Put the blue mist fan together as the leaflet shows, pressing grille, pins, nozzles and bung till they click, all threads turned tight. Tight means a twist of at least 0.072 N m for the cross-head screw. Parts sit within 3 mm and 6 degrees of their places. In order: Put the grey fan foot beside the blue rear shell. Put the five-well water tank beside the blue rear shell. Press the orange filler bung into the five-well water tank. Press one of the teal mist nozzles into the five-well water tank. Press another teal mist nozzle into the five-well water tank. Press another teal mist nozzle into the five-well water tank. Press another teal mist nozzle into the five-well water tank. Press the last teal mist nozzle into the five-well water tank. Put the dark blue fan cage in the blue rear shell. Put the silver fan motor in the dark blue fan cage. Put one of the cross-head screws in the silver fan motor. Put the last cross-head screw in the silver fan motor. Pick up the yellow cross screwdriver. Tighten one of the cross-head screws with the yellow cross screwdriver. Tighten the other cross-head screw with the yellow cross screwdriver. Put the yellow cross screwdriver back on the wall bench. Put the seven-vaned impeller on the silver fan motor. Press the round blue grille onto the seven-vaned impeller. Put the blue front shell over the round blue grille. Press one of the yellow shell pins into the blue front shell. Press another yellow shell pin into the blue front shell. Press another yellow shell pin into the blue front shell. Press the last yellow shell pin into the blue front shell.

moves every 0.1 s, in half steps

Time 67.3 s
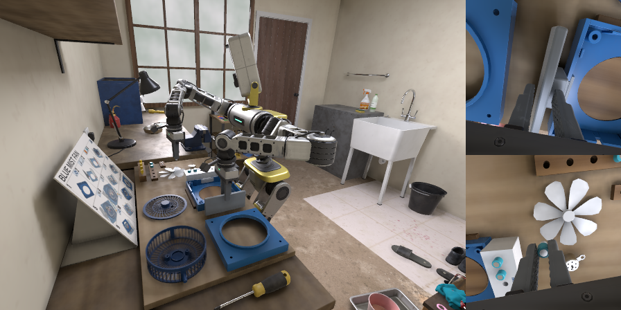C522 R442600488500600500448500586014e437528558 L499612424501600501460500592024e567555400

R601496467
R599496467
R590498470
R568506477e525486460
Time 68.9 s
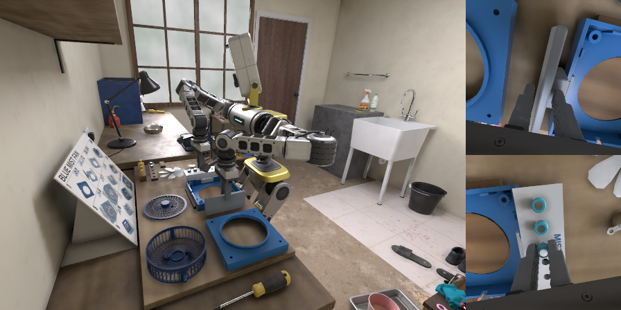C522 R469610480500600500448500586014e444527542 L499612424501600501460500592024e567555400

hold
hold
R500510500
R500516500
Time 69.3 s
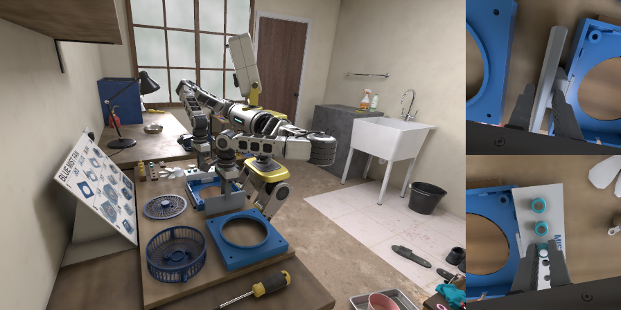C522 R469610480500600500448500586014e444528542 L499612424501600501460500592024e567555400

R500520500
R500524500
R500526500
R500526500
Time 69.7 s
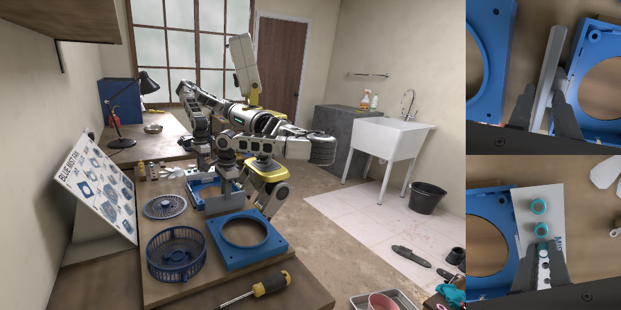C522 R469611480500600500448500586014e444528541 L499612424501600501460500592024e567555400

R500522500
R500516500
R500508500
R500500500
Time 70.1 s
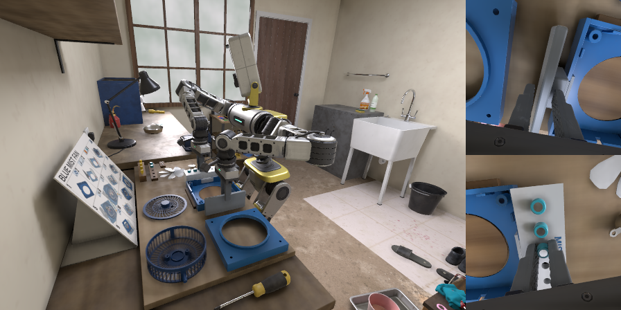C522 R469611480500600500448500586014e444528541 L499612424501600501460500592024e567555400

hold
R500498500
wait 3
R500500500500500500512
hold
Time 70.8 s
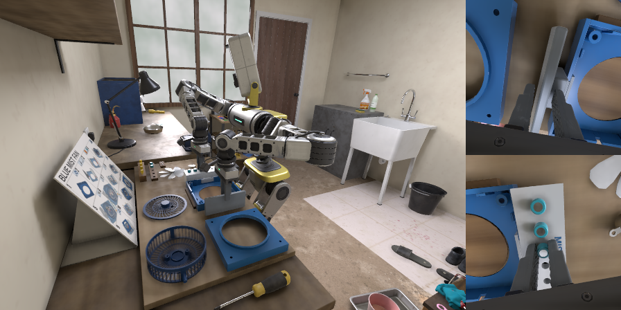C522 R469611480500600500448500586014e444528541 L499612424501600501460500592024e567555400

hold
hold
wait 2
R499482499
R499462499
